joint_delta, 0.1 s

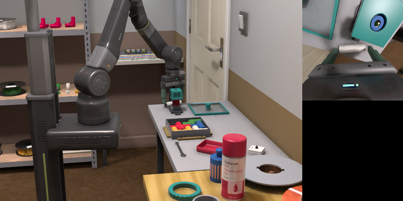R joints -41 37 102 0 42 -80, 423 223 37, 0 -1 -100, -85 -52 0, 96. Torso joints 459. Base. Camera 285 -1876 654, 1 96 -28, 100 -2 -2

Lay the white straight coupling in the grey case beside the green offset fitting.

R500504500500497500460 B500500500
